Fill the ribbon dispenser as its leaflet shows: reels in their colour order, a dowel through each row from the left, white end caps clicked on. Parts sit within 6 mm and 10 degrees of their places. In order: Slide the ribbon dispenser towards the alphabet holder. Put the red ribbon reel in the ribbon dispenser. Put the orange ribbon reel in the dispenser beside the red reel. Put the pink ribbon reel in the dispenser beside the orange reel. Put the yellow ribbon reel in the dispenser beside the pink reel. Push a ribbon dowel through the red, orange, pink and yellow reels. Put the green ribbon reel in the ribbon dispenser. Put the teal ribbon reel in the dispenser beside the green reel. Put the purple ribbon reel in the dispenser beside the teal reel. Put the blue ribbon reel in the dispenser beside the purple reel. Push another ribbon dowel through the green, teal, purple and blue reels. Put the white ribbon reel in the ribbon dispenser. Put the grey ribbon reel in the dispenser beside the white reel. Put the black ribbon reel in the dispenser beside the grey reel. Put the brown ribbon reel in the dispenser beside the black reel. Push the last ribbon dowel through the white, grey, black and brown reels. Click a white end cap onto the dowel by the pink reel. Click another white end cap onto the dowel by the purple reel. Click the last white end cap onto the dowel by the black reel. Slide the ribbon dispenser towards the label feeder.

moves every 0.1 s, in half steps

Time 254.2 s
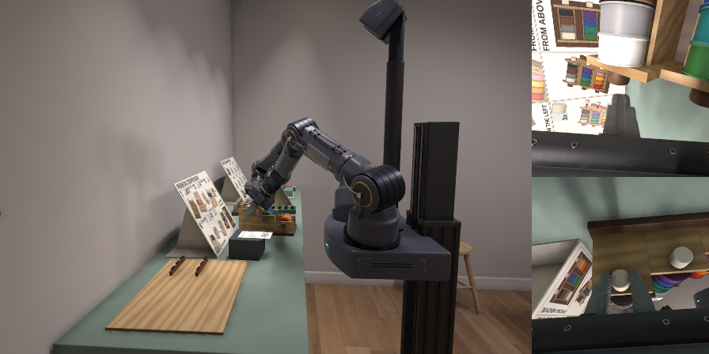C507 R485587659488570430599500483023e532507644 L477588616436576511575564487000e531501546

hold
hold
R502498496
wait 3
R503498499500500500511
hold
hold
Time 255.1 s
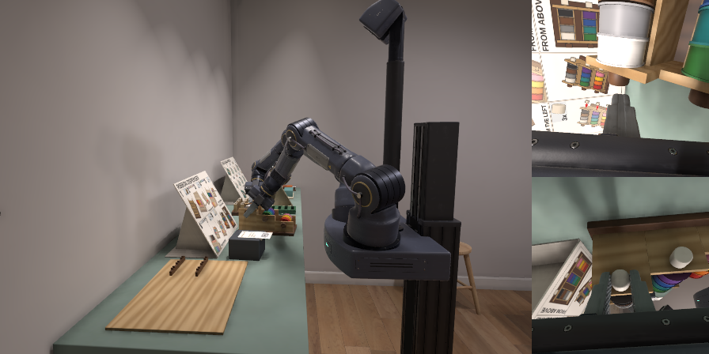C507 R485587659488570430599500484025e532507644 L477588616436576511575565488000e531501546

hold
R502494501 L502496495500498500500
R506484516503500499500 L509488484499496497500
R513466530503502499500 L519480478499488493540
